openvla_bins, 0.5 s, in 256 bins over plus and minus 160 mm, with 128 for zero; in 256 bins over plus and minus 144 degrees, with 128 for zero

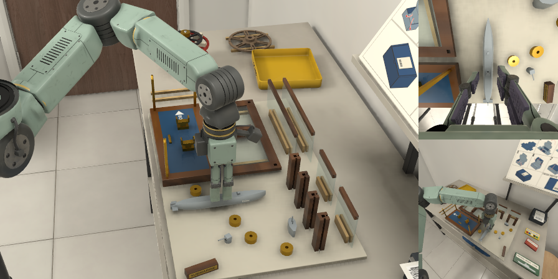R 20 97 1198, 0 78 62, 18 61 -77, 37. Base. Camera 891, 0 -78 -62

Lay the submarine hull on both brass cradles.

128 146 142 128 128 128 80 128 128 128
